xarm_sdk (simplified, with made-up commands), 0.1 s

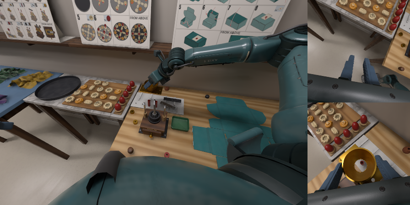R 543 -172 207, 54 29 -79, 47 -88 0, 76. L 394 326 279, 47 -15 -87, -30 -95 1, 23. Base. Head -20 46. Camera 106 -27 530, 66 -24 -72, -34 -94 0
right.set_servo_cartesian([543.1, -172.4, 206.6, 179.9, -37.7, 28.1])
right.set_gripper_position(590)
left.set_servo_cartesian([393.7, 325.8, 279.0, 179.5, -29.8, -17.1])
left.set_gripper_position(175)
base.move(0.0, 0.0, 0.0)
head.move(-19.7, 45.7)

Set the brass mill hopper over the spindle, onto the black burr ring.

right.set_servo_cartesian([506.0, -163.4, 243.1, 180.0, -37.7, 28.5])
right.set_gripper_position(514)
left.set_servo_cartesian([393.6, 325.8, 279.0, 179.6, -29.8, -17.1])
base.move(0.0, -0.2, 0.0)
head.move(-19.6, 45.7)
